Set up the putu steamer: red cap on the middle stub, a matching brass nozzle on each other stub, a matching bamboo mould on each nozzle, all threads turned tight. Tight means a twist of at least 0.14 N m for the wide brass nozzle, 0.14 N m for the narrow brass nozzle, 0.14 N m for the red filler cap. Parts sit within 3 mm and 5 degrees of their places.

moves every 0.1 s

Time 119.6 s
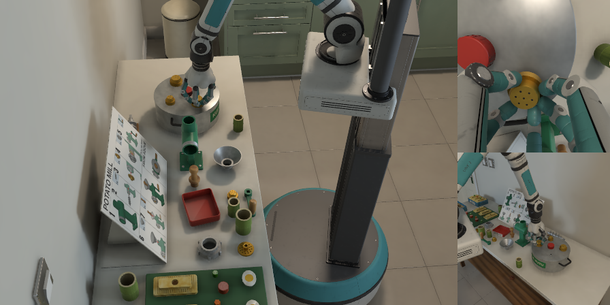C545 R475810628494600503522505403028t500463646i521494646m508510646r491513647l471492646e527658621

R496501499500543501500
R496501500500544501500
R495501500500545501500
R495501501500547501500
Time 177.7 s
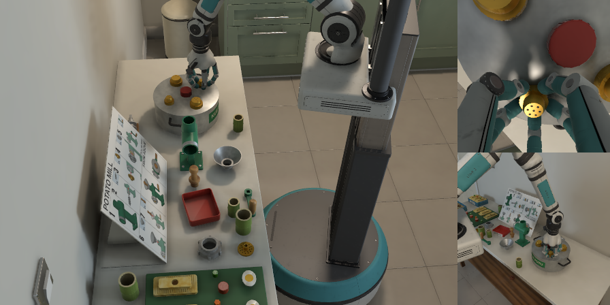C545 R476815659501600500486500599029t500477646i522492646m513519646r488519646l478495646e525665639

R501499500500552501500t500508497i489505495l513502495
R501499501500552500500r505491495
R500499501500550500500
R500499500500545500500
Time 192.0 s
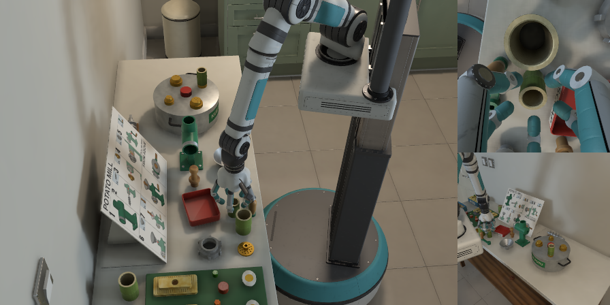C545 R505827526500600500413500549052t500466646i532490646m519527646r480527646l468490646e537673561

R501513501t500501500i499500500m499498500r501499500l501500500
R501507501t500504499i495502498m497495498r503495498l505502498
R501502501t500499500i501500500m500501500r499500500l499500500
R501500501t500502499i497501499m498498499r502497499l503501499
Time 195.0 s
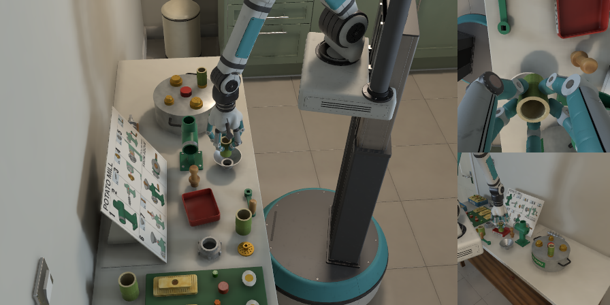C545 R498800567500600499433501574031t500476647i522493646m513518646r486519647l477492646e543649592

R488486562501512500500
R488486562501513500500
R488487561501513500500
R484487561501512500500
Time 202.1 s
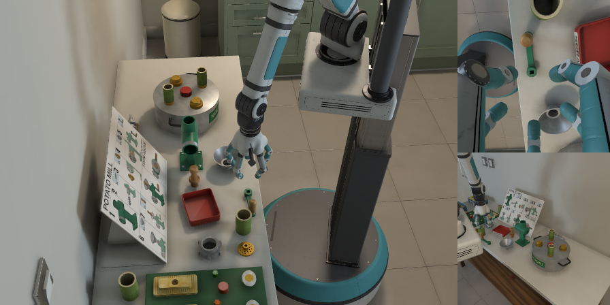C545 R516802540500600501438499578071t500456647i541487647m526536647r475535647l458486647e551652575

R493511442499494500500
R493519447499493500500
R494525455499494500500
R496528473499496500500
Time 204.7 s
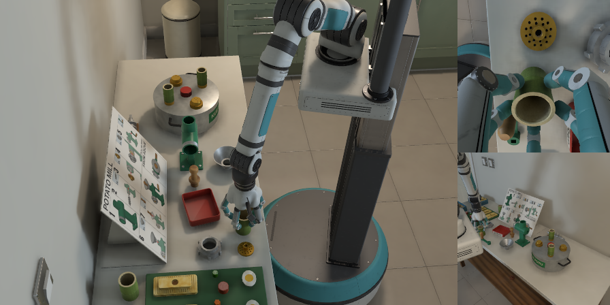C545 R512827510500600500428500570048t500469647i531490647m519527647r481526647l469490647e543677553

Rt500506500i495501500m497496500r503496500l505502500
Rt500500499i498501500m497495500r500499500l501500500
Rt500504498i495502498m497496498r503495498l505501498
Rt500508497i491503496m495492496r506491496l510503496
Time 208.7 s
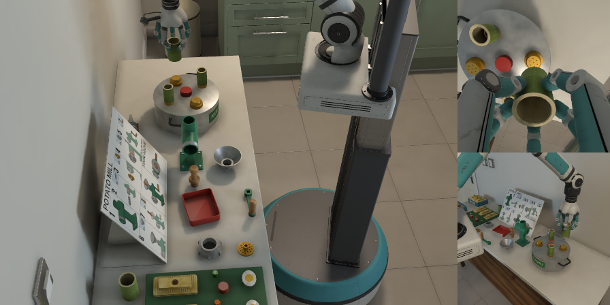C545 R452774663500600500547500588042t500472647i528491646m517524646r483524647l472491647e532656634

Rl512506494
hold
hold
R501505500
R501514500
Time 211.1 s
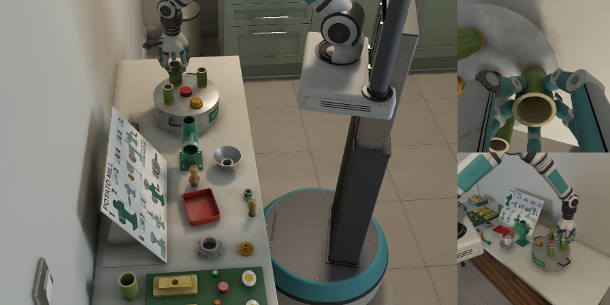C545 R451799662500600500547500588042t500472647i528491646m517524646r483524647l472491646e522667638

R501500501500499500500t500505498i494502498m496494498r503493497l507503497
R501501500500497500500t500501500i499500500m500499500r501499500l501501500
R502501500500496500500t500499500i501500500m501500500r500501500l499500500
R502501500500495500500m501501500
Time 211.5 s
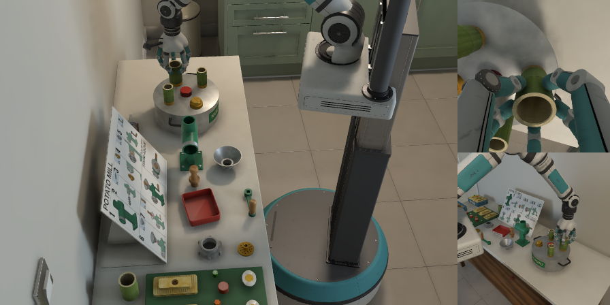C545 R451799662500600500544500590045t500471647i529490647m518525647r483525647l471491647e522667638

R501501500500495500500t500499500i501500500r499500500l499500500
R501500500500495500500t500499500m500501500r499501500
R501494500t500495500i504499500m502504500r497503500l496499500
R502483500500499500500t500492500i507498500m505506500r495506500l492498500
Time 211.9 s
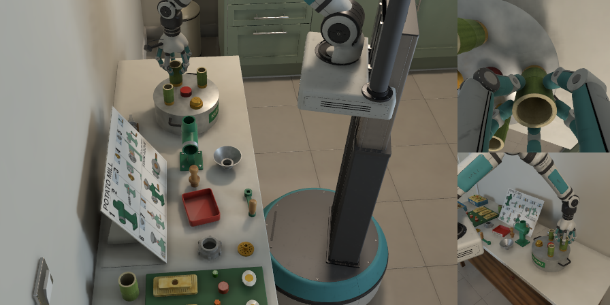C545 R451799662500600500538500593049t500469647i531490647m519527647r481527647l470491647e522667638

R500473493500499500500t500489500i510497500m506508500r494508500l490497500
R499468480500497500500t500491500i509497500m506507500r495507500l491497500
R497471465500496500500i505498500m503504500
R495481453500494500500
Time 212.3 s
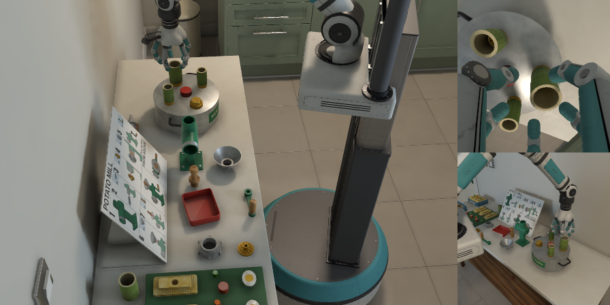C545 R450788656500600500535500594069t500458647i540487647m525534647r476534647l460488647e527660632

R494490447500492500500
R494496446500491500500
R494498446499491500500
R494499445499491500500
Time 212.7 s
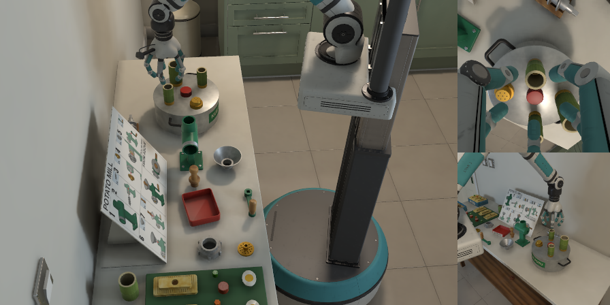C545 R447785630500600500522500598071t500457647i541487647m526535647r475535647l459487647e527658621

R494499446499491500500
R495499449499491500500
R496499456500493500500
R497499466500495500500
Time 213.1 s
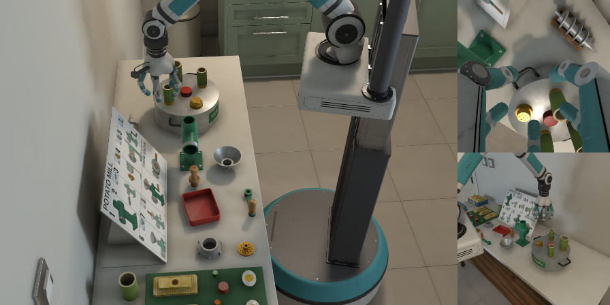C545 R444785608500600501509499600071t500457647i541487647m526535647r475535647l459487647e525660612

R498499478499496501500
R500499491
R501499499
hold
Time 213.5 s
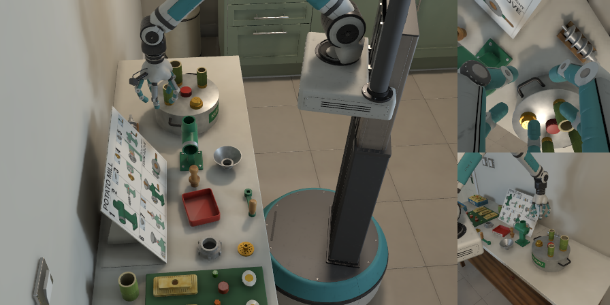C545 R443785601499600500506500600071t500457647i541487647m526535647r475535647l459487647e525660609

hold
B500501500
B499505500
B497512500
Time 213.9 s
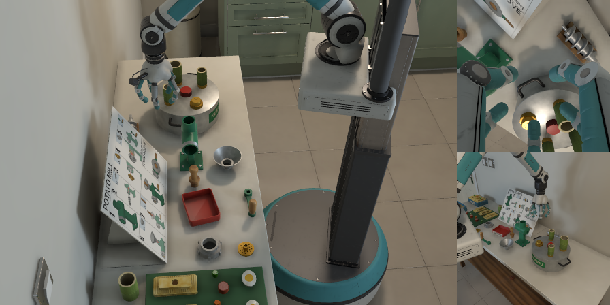C545 R443785601499600500506500600071t500457647i541487647m526535647r475535647l459487647e525660608

B495520500
B493526500
B492532500
B491537500
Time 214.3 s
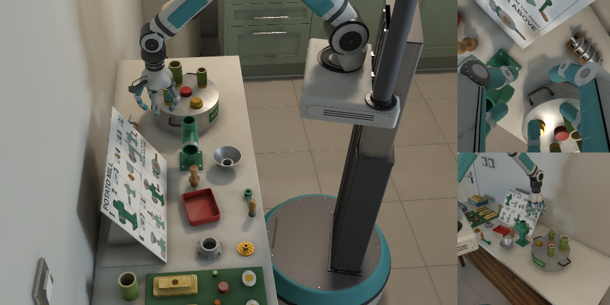C545 R444785592499600500506500600071t500457647i541487647m526535647r475535647l459487647e526660597

B489541500
B488545500
B488549500
B487552500
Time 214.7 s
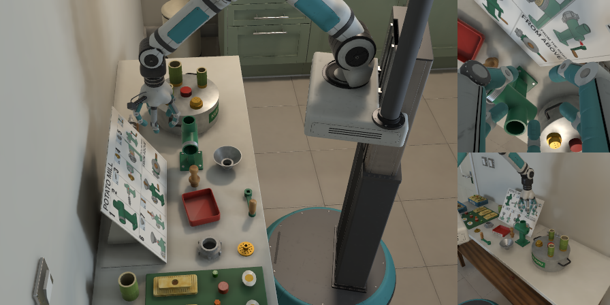C545 R446785570499600500506500600071t500457647i541487647m526535647r475535647l459487647e527660577

B486554500
B486554500
B486554500
B486554500
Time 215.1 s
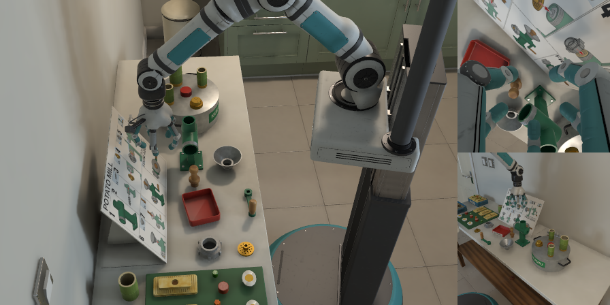C545 R447785545499600500506500600071t500457647i541487647m526535647r475535647l459487647e529660553

B487553500
B487550500
B488547500
B489543500
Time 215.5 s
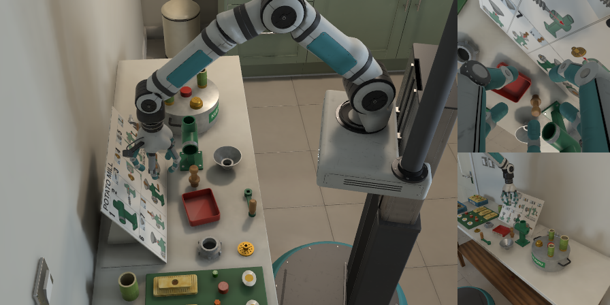C545 R449785525499600500506500600071t500457647i541487647m526535647r475535647l459487647e531660530

B491538500
B492533500
B493528500
B494522500
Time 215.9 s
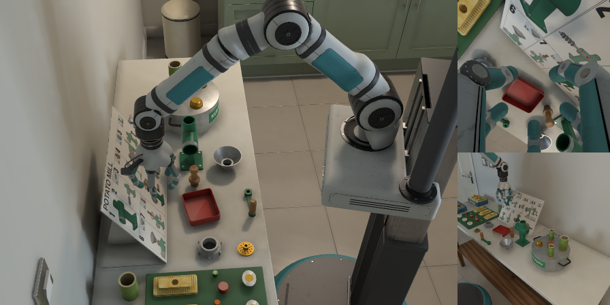C545 R450785508499600500506500600071t500457647i541487647m526535647r475535647l459487647e532660515

B496515500
B498508500
hold
hold
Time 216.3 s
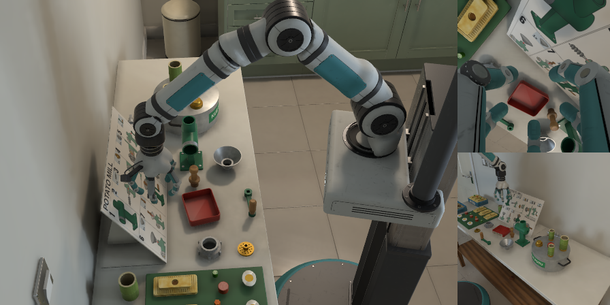C545 R450785503499600500506500600071t500457647i541487647m526535647r475535647l459487647e532660510

hold
hold
hold
hold
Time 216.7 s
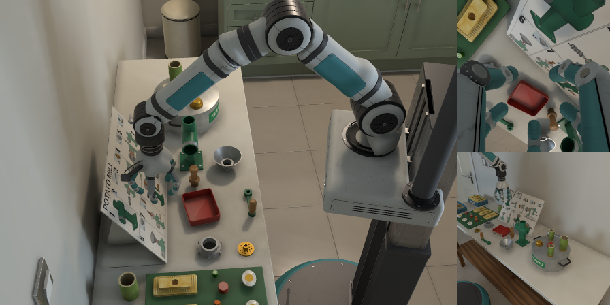C545 R450785503499600500506500600071t500457647i541487647m526535647r475535647l459487647e532660510

hold
hold
R505500491500499500500
R509501478500497500500
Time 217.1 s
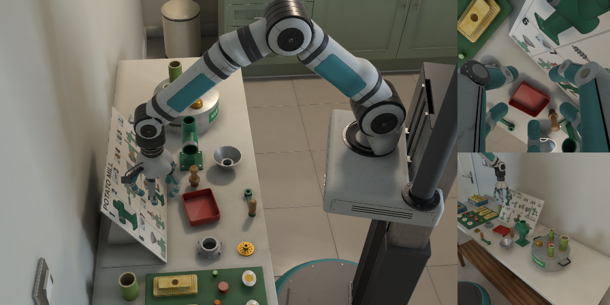C545 R452785500500600500505500600071t500457647i541487647m526535647r475535647l459487647e532660509

R511502464500495500500
R510503455500494500500
R503504449500493500500
R495505448500492500500
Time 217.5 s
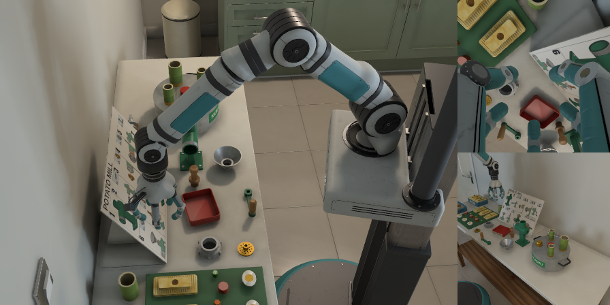C545 R453787479500600500495500600071t500457647i541487647m526535647r475535647l459487647e533661501

R486505449500492500500
R477505452499493500500
R467505460499493500500
R462509468499493500500
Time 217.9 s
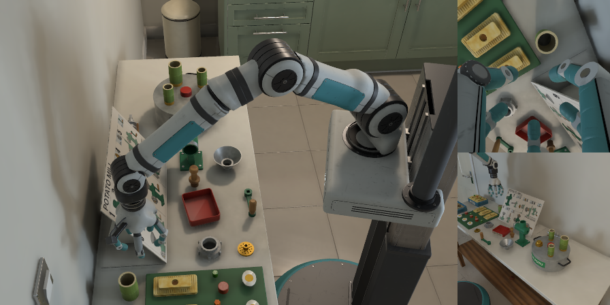C545 R444789461500600500485500599071t500457647i541487647m526535647r475535647l459487647e526673491

R467524477499494500500
R476540486499495501500
R486548493
R494547498
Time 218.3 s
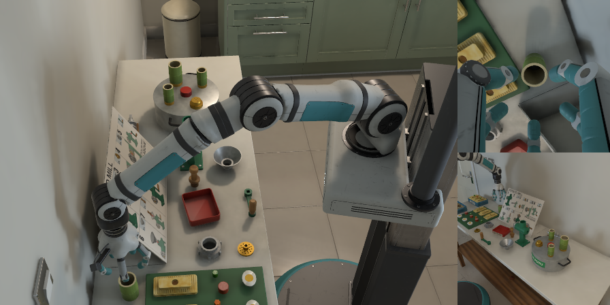C545 R432807453501600500478500598071t500457647i541487647m526535647r475535647l459487647e516694486

R499539500500500501500
R501528501
R502514501
hold
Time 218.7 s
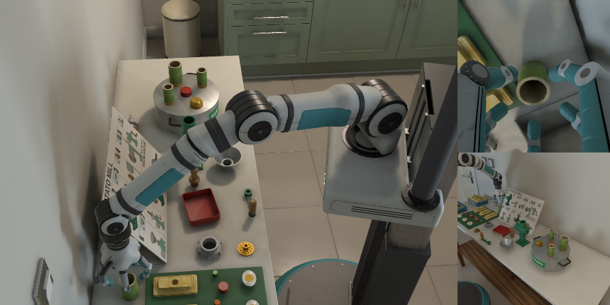C545 R431818453500600500478500598071t500457647i541487647m526535647r475535647l459487647e514703485

hold
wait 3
R501498502
hold
R501498501
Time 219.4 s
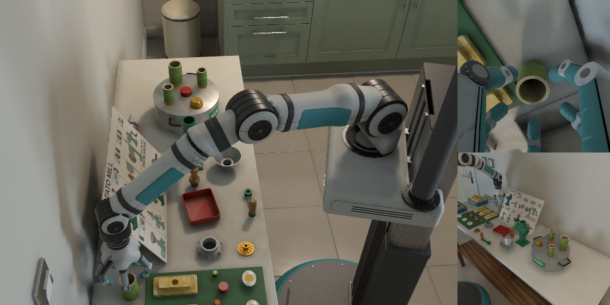C545 R431818454500600500478500598071t500457647i541487647m526535647r475535647l459487647e514703485

hold
hold
R502506500t500504500i496501500m497497500r502496500l504501500
R502514500t500504499i495502499m497496499r503496499l505501499
R502519501t500508497i490503497m494492497r506492497l510503497
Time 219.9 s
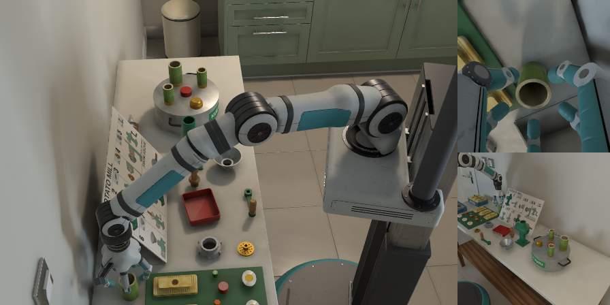C545 R431821453500600500478500598065t500460647i538487647m524533647r476533647l461488647e514705485

R501517501t500501500i499501500m499498500r501499500l502500500
R501512501
R501507501t500498501i503499501
hold
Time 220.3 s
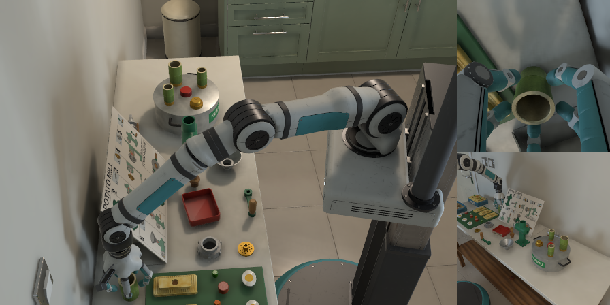C545 R431827453500600500478500598061t500461647i536488646m522531647r477531647l464488646e513710484

hold
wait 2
Rt500503500i497501500m498497500r502497500l503501500
Rt500505500i496501500m497496500r503495500l505502500
Ri496501500m497496500
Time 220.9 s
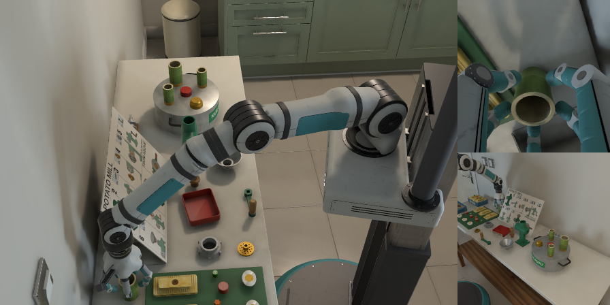C545 R431827453500600500478500598057t500464646i535489646m521529647r479530647l466489647e513710484

Rt500505500i496501500m497496500r503495500l505502500
Rt500504500i496501500m497496500r503496500l505502500
Rt500505500i496501500m497496500r503496500l505502500
Rt500504500i496502500m497496500r504496500l505502500
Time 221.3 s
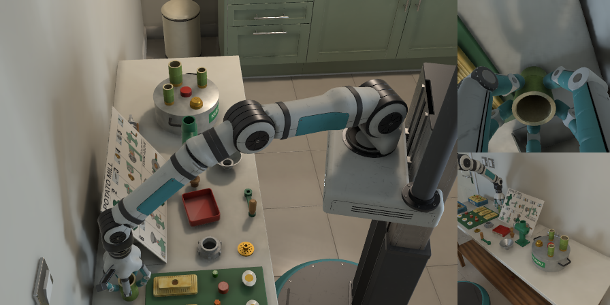C545 R431827453500600500478500598046t500469646i530490646m518525647r482525647l471491647e513710484

Rt500499500i496502500m500499500r501499500l501500500
Rt500502499i497501499m497496498r503496498l504501498
Rt500506498i492502497m494492496r505492496l509503496
Rt500510496i488504494m492489494r508489494l514505494
hold
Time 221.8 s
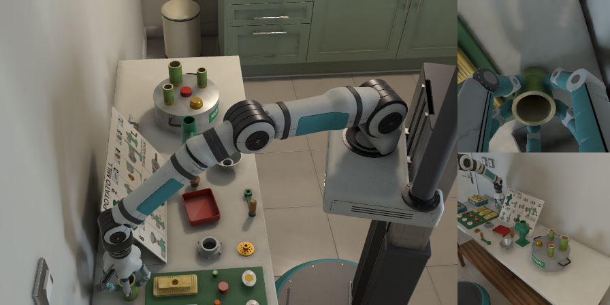C545 R431827453500600500478500598043t500470646i529490647m517524647r483524647l472491647e513710484

R501492501t500508497l512504495
R501480501
R502464501
R503451501
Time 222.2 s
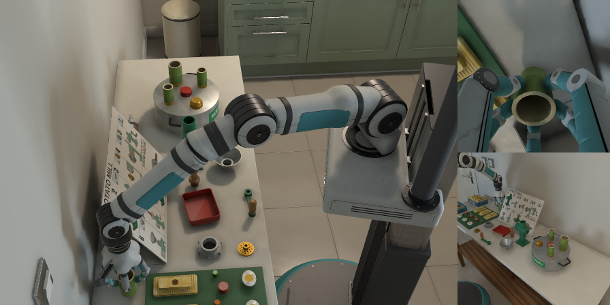C545 R431819454500600500478500598042t500471646i529490646m517523646r483523647l472491647e514704485

R505443505
R511442512
R519447521500502499500
R528457531500506499500
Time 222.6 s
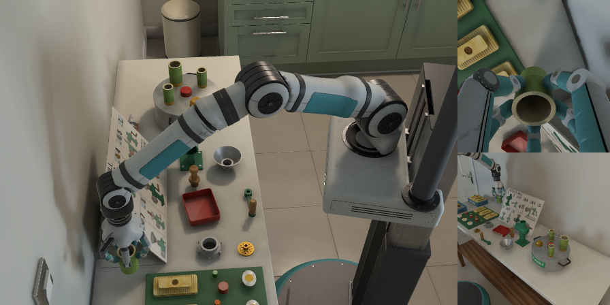C545 R436796458500600500479500598042t500471646i529490646m517523646r483523646l472491647e520683489

R535470539500509500500
R539482544500510500500
R541489546500510499500
R541492547500510499500
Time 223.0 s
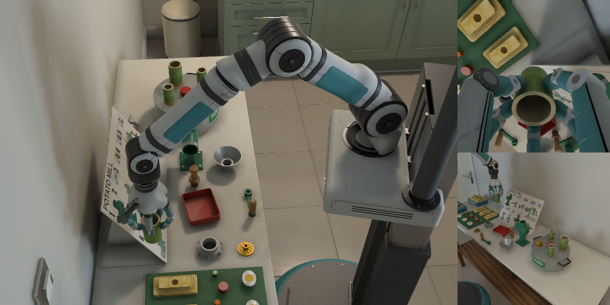C545 R450787474499600499491500600042t500471646i529490646m517523646r483523646l472491647e532663498

R538493548501510499500
R535493551501510499500
R531492553500510499500
R527492556500510500500
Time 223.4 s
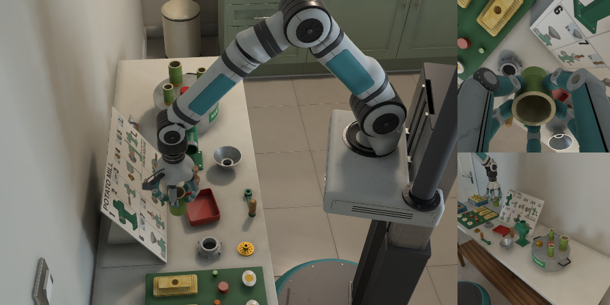C545 R467784498500600499508501600042t500471646i529490646m517523646r483523646l472491647e542652509

R523492558501510500500
R519492558501510499500
R516492559500510499500
R514492560500510500500
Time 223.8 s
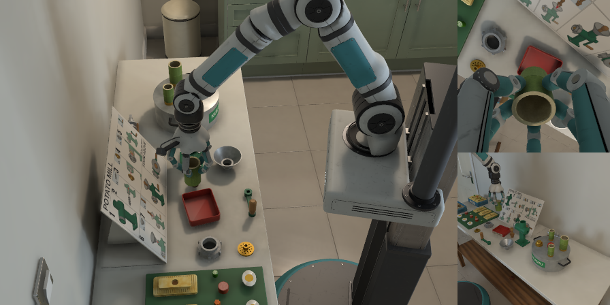C545 R475781523500600499524501597042t500471646i529490646m517523646r483523646l472491647e549647519

R514491560501510500500
R514491560501510500500i490505496l512505495
R514492560501510500500
R513492560501510500500
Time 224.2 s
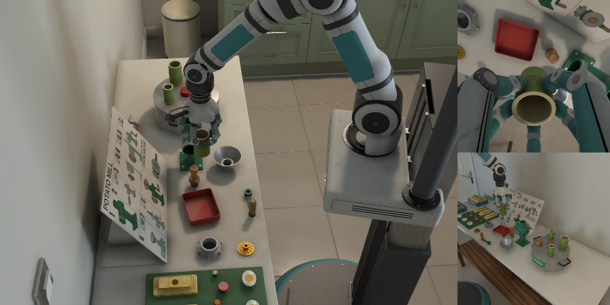C545 R481777549500600499538501592042t500471646i529491646m517523646r483523647l472491647e553645528

R511492560501510500500
R507492561500510500500
R503492561500510499500
R498492561501510499500
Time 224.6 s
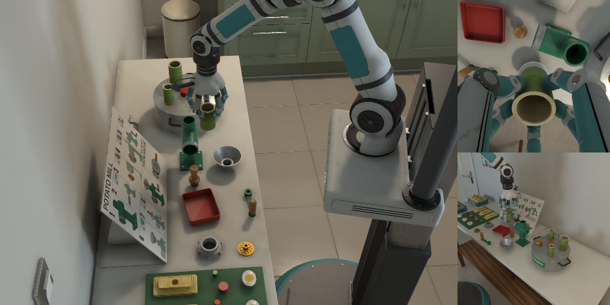C545 R484774572500600499551501586042t500471646i529491646m517523646r483523647l472491647e554647538

R493492560501510500500
R489493559501510500500
R486493559501510500500
R484493558501510500500
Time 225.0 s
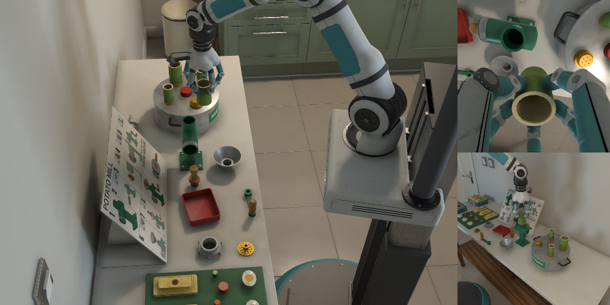C545 R480771602500600499565500576042t500471646i529491646m517523646r483523646l472491647e549655550

R484495557501510501500
R484498556501510501500
R487504546500508500500
R491512531500506500500
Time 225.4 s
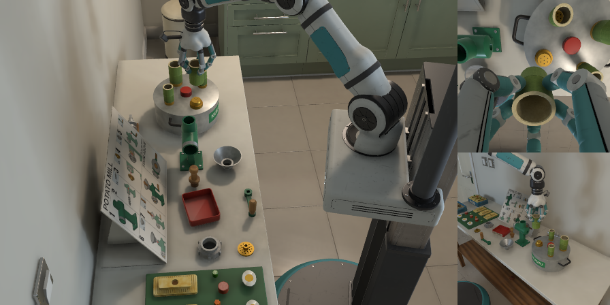C545 R473771626501600499575500566042t500471646i529491646m517523646r483523647l472491647e542669563

R495512516501504501500
R499505505
hold
hold
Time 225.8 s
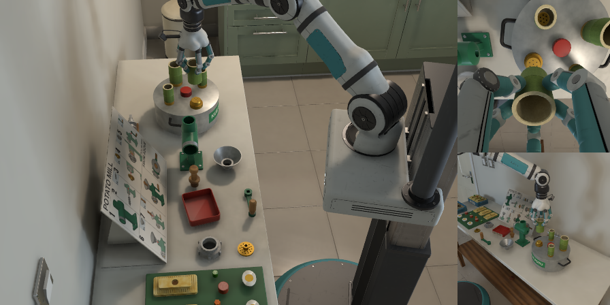C545 R471775630500600499577500564042t500471646i529491646m517523646r483523647l472491647e541674566

Rt500509496i489504496m494489495l512506494
hold
hold
R500498498
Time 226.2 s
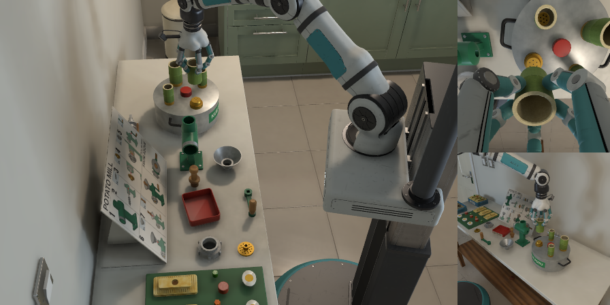C545 R471775630500600500577500564042t500471646i529490646m518523646r484524646l473492646e541673566

R500498497
R500499498m492490495r506489495l511504495
hold
hold
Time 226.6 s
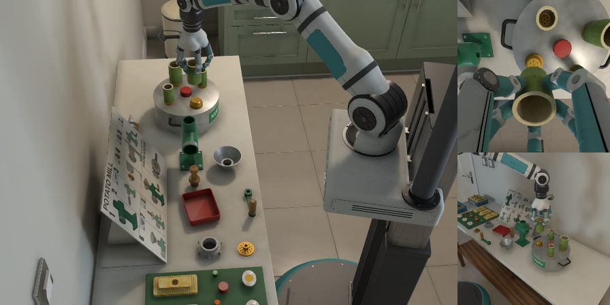C545 R471775630500600500577500564042t500471646i529491646m518523646r484524647l473491646e541673566

R502508499
R503518499
R503529499
R503535499
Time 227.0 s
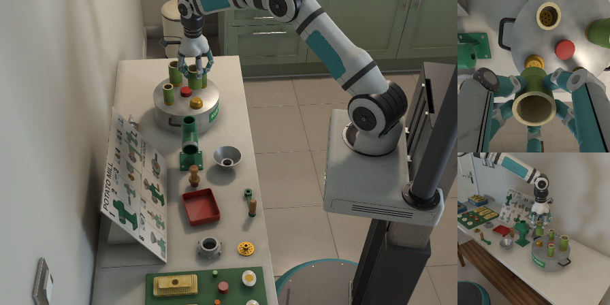C545 R471782630500600500577500564042t500471646i529491646m517524646r483524647l472491646e540676567

R502533499
R501526500
R501517499
R501511499
